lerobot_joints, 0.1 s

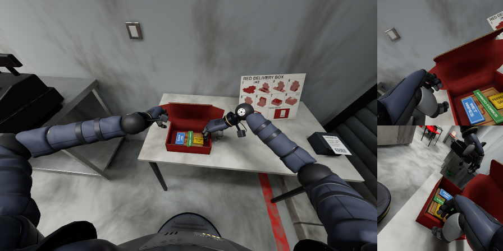R joints 45 32 -48 88 81 -75 -49, 522 -92 95, -2 3 -100, 6 100 3, 32, tips 15 22 125, 20 70 126, 4 69 126, -12 68 121, -29 68 110. L joints 67 55 -84 122 22 -60 91, 551 150 184, 27 -26 -93, -96 -7 -26, 36, tips 15 -21 124, 21 -73 125, 4 -73 126, -13 -73 121, -28 -75 109. Torso joints 737. Base. Camera 129 5 645, 66 4 -75, 6 -100 0
{"right_j1.pos": 45.3, "right_j2.pos": 31.6, "right_j3.pos": -48.3, "right_j4.pos": 88.3, "right_j5.pos": 81.4, "right_j6.pos": -74.6, "right_j7.pos": -48.6, "right_grip.pos": 33, "right_thumb_x.pos": 15.0, "right_thumb_y.pos": 22.5, "right_thumb_z.pos": 124.5, "right_index_x.pos": 20.1, "right_index_y.pos": 69.6, "right_index_z.pos": 125.8, "right_middle_x.pos": 3.8, "right_middle_y.pos": 69.2, "right_middle_z.pos": 125.8, "right_ring_x.pos": -12.4, "right_ring_y.pos": 68.3, "right_ring_z.pos": 121.5, "right_little_x.pos": -28.9, "right_little_y.pos": 68.2, "right_little_z.pos": 109.7, "left_j1.pos": 67.2, "left_j2.pos": 55.2, "left_j3.pos": -83.8, "left_j4.pos": 122.4, "left_j5.pos": 21.9, "left_j6.pos": -59.9, "left_j7.pos": 90.5, "left_grip.pos": 38, "left_thumb_x.pos": 15.1, "left_thumb_y.pos": -21.2, "left_thumb_z.pos": 124.3, "left_index_x.pos": 21.2, "left_index_y.pos": -72.7, "left_index_z.pos": 125.2, "left_middle_x.pos": 4.3, "left_middle_y.pos": -72.5, "left_middle_z.pos": 125.6, "left_ring_x.pos": -12.8, "left_ring_y.pos": -73.4, "left_ring_z.pos": 121.1, "left_little_x.pos": -27.7, "left_little_y.pos": -75.0, "left_little_z.pos": 109.0, "t1.pos": 736.7, "forward.pos": 0.0, "left.pos": 0.0, "turn_left.pos": 0.0}

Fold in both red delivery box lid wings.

{"right_j1.pos": 41.0, "right_j2.pos": 34.8, "right_j3.pos": -43.0, "right_j4.pos": 90.5, "right_j5.pos": 83.5, "right_j6.pos": -69.4, "right_j7.pos": -38.9, "right_grip.pos": 40, "right_thumb_x.pos": 15.0, "right_thumb_y.pos": 20.2, "right_thumb_z.pos": 124.7, "right_index_x.pos": 20.4, "right_index_y.pos": 73.6, "right_index_z.pos": 125.7, "right_middle_x.pos": 3.7, "right_middle_y.pos": 73.3, "right_middle_z.pos": 125.7, "right_ring_x.pos": -12.4, "right_ring_y.pos": 74.2, "right_ring_z.pos": 121.5, "right_little_x.pos": -28.4, "right_little_y.pos": 75.1, "right_little_z.pos": 109.3, "left_j1.pos": 65.1, "left_j2.pos": 62.7, "left_j3.pos": -79.8, "left_j4.pos": 117.0, "left_j5.pos": 32.3, "left_j6.pos": -43.6, "left_j7.pos": 92.3, "left_grip.pos": 39, "left_thumb_x.pos": 15.2, "left_thumb_y.pos": -20.0, "left_thumb_z.pos": 124.3, "left_index_x.pos": 21.2, "left_index_y.pos": -73.2, "left_index_z.pos": 125.2, "left_middle_x.pos": 4.3, "left_middle_y.pos": -73.0, "left_middle_z.pos": 125.6, "left_ring_x.pos": -12.8, "left_ring_y.pos": -73.4, "left_ring_z.pos": 121.1, "left_little_x.pos": -27.8, "left_little_y.pos": -76.0, "left_little_z.pos": 109.0, "t1.pos": 736.7, "forward.pos": 0.0, "left.pos": 0.0, "turn_left.pos": 0.0}
